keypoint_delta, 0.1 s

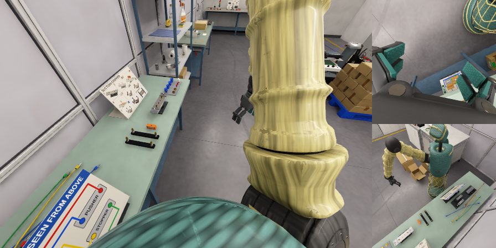R 328 548 579, 0 100 0, -87 0 -50, 112. Base. Head -30 46. Camera 834, 0 72 69, 100 0 0

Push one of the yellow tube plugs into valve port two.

R500500499500499501500499501 B501500574
